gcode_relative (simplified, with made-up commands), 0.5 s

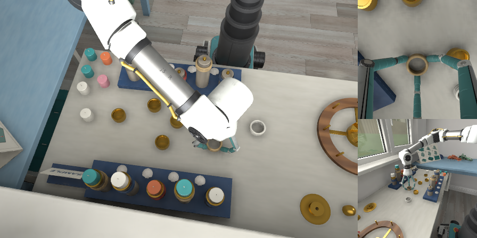R 565 -71 16, 0 0 -100, -51 86 0, 47, tips 0 -30 199, 26 15 199, -26 15 199. Base. Camera 812 -128 779, -38 -8 -92, -14 99 -3

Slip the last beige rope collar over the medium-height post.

G91 G1 X-4.7 Y-6.9 Z42.3 A0.0 B0.1 C-0.5 S31.0
M100 (thumb) 0.0 4.9 -1.2
M100 (index) -6.4 -4.0 -1.4
M100 (middle) 6.4 -3.8 -1.3
